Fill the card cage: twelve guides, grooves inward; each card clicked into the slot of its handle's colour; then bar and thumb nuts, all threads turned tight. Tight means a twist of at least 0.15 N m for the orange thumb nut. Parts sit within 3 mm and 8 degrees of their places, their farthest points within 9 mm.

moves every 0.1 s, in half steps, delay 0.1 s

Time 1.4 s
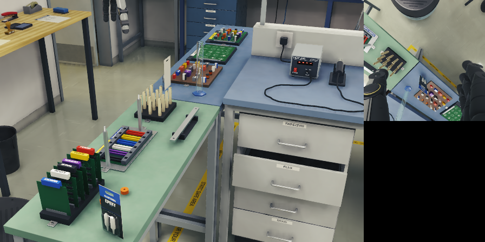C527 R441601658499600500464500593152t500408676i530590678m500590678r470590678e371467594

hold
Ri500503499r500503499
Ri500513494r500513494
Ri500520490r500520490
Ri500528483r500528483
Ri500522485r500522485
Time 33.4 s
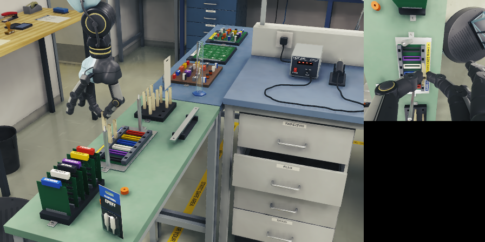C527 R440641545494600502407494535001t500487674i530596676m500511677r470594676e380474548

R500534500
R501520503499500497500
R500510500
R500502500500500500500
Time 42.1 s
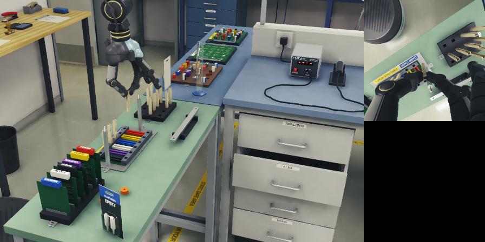C527 R454639585504600503586495551001t500487675i530600675m500511677r470600675e386474588

R483502454499588497500
R480510445499584497500
R480520441498572499500
R485534454498546499500
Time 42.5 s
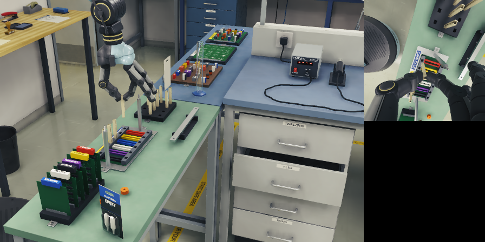C527 R450640575507600499599493488001t500487675i530600675m500511677r470600675e385474592

R492540476498520499500
R496534494
R498520499500500500500
R500508500
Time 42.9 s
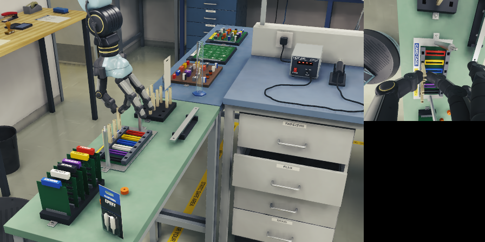C527 R448647568507600497594493467001t500487675i530600675m500511677r470600675e391477592

hold
hold
hold
hold
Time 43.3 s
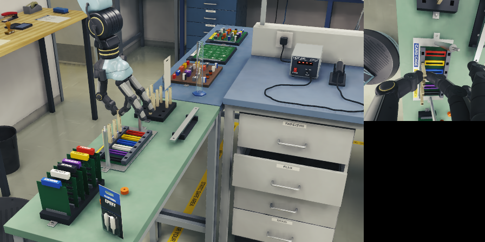C527 R448649568507600497594493467001t500487675i530600675m500511677r470600675e392478592

hold
R498504499
R498508499
R500510500
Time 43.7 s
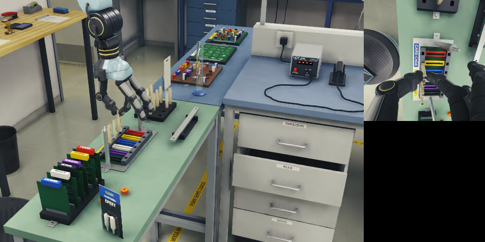C527 R448649568507600497594492467001t500487675i530600675m500511677r470600675e392478592

R500510500
R501510498
R501512498
R500514500
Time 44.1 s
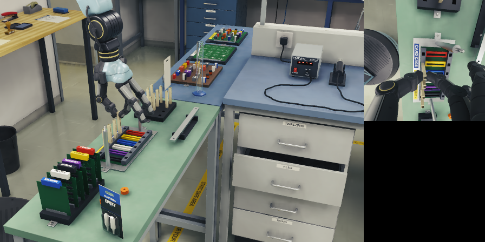C527 R448651568507600497594492467001t500487674i530600675m500511677r470600675e394479591

R499516502
R497518501
R497522501
R498524499
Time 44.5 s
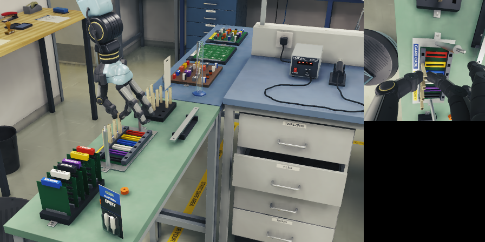C527 R448652568507600497594492467001t500488674i530600675m500512677r470600675e395480591

R500524500
R500526500
R497526501
R497528501
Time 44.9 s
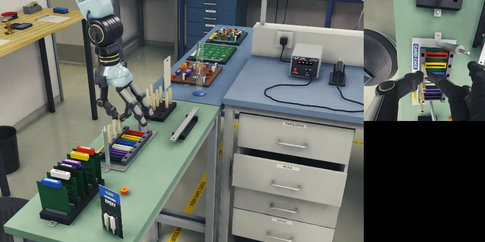C527 R448654568507600497594492467000t500488673i530600675m500512677r470600675e396481590

R500500500500500500500
hold
hold
hold
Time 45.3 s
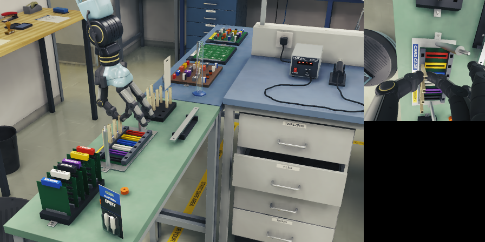C527 R449654568508600497594492467001t500488674i530600675m500512677r470600675e396481590

hold
hold
R497502501502502501500t500521490m500465481
Rt500507497m500487495
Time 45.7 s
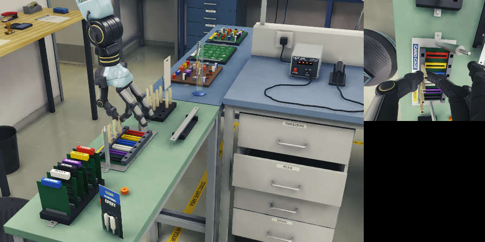C527 R449654568508600497594492467001t500488674i530600675m500512677r470600675e396481590

Rt500499500m500499500
R497502501m500500499
Rt500499500m500500499
R498500499t500499500
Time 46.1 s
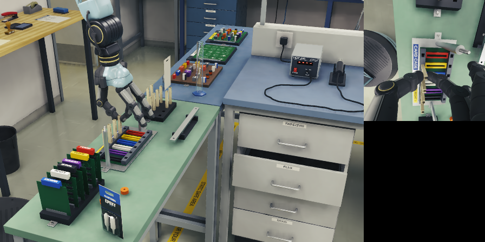C527 R448654568507600498594492466005t500487674i530600675m500515678r470600675e396481589

R500488500t500498500m500500499
R500472500
R499446502
R501428503t500499500i500503498m500500501r500503498
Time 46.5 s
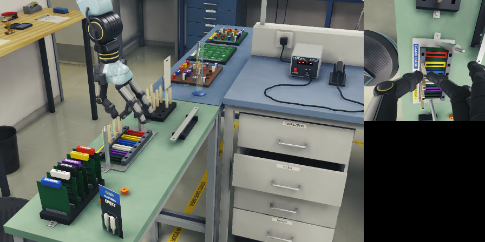C527 R448650568507600498594492466007t500485674i530600675m500515677r470600675e394479590

R511426514t500498501i500514491m500502501r500514491
R523436529499500502500t500497501i500519487m500502501r500515490
R539452553500500504500t500496502i500516489r500516489
R552466571i500513490r500513490
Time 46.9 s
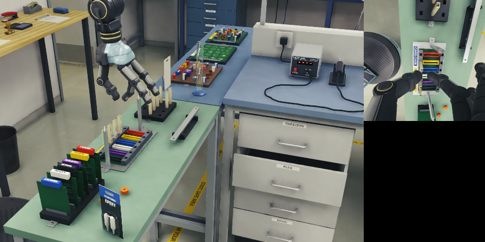C527 R451635573507600498594493466010t500483675i530614666m500516677r470612667e382473594

R560482581500498504500r500510492
R562492582i500505496
R562498582503500504500i500503498r500503497
R560502581503500504500
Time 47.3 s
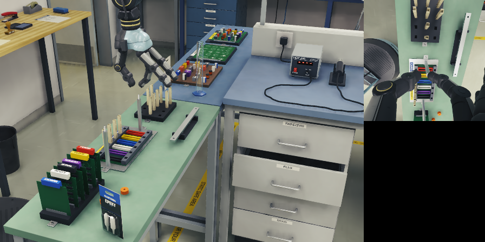C527 R464632589504600498594495467012t500481676i530624658m500517678r470623658e384475604

R562506582503500504500r500501499
R561512584503500504500
R558520580i500502498
R553530573502500501500
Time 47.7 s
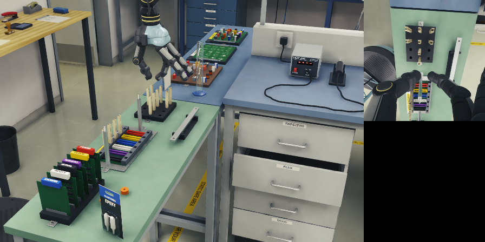C527 R477634607500600499594499466012t500481676i530623659m500517678r470624657e391483613

R543544562502500501500e541550538
R532556543e540548531
R518562522e536540518
R507558508503500499500e530532508
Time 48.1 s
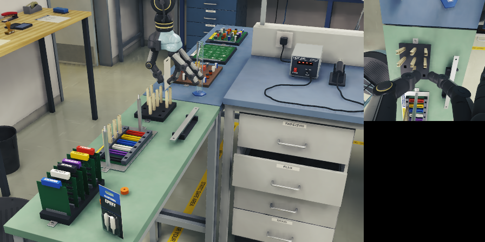C527 R485644619499600499594501466012t500481676i530623659m500517678r470624657e400494621

R500546500e521524502
R498532499
R498520499
R500512500t500502500i500502498m500499501
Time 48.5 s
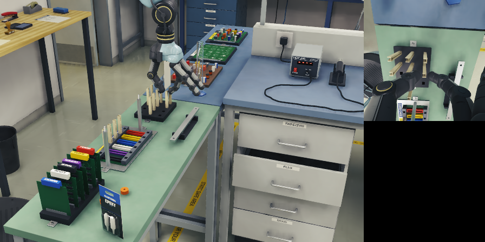C527 R485653619499600500594501466012t500481676i530623659m500517678r470624657e405499622

R500508500t500505500m500496501
R498506499
Rt500505500m500494500
Rt500505500m500497500
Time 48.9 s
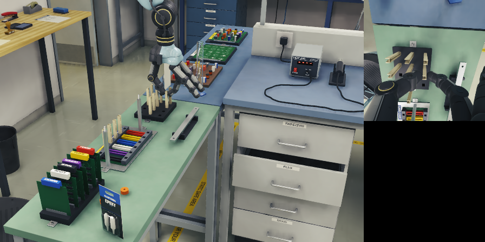C527 R485654619499600501594501466006t500484676i530622659m500514679r470624657e406500622

Rt500510495i500501499m500482492r500497503
Rt500521489i500497502m500466480r500495505
R501498498t500529482i500494505m500454468r500493506
R500486500t500528483i500492506m500456470r500492506
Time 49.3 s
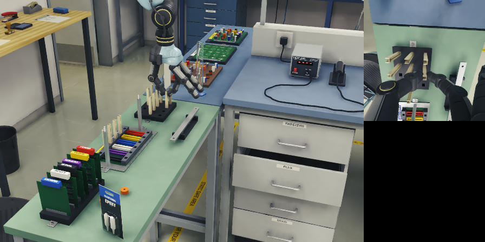C527 R485654619499600500594501466001t500487675i530618663m500512678r470622660e406500622

R500468500t500528484i500494504m500455470r500492506
R499444497500496500500i500496503r500492506
R495424493500492500500i500499501r500492505
R490416484500484500500r500492505
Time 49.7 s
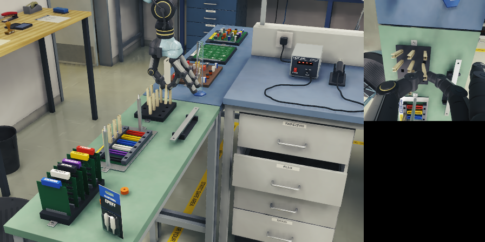C527 R485646618500600501595500468001t500488675i530607671m500512678r470612667e403497621

R483416471499472502500r500492505
R477426457500460500500r500492505
R469436446500450500500i500499500r500492504
R463446435500434500500
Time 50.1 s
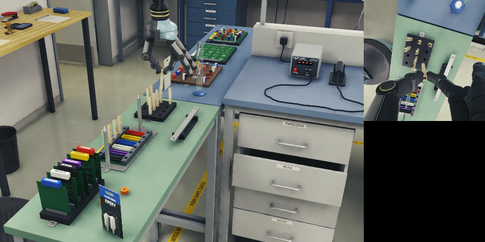C527 R481629612500600501600500491001t500488675i530608670m500512678r470602673e394485613

R460454428498422499500
R460466428500418500500i500495503r500496502
R460474433500418500500i500493504
R461484434500420500500
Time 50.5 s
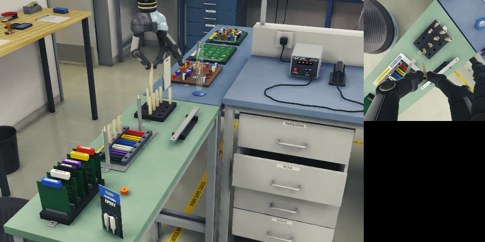C527 R473620597501600501589498546001t500488675i530605672m500512678r470596676e386475598

R462486432500422500500
R464490433500424500500e477482453
R463494435500424500500i500498501
R464498437502426501500
